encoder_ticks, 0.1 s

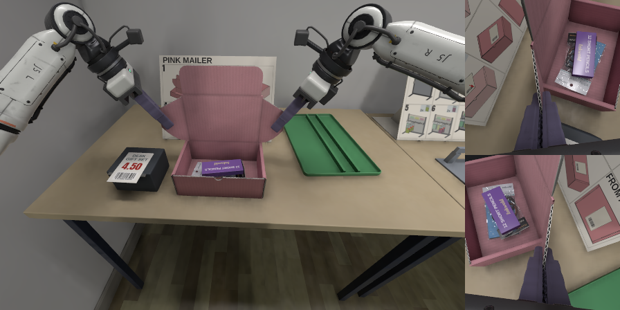R joints 100 36 -84 77 -76 76 -19, 599 -124 155, 24 41 -88, 87 -49 1, 2. L joints 80 31 -46 68 -98 99 -35, 615 182 155, 20 -43 -88, -92 -40 -1, 2. Torso joints 225. Base. Head 0 40. Camera 155 0 424, 77 0 -64, 0 -100 0
3181,2462,1090,2926,1180,2915,1834,2,2957,2402,1528,2817,930,3169,1654,2,225,0,0,2048,2047,2504

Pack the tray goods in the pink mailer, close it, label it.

3197,2477,1072,2998,1135,2889,1993,0,2935,2426,1528,2909,904,3150,1802,0,226,0,0,2048,2047,2504
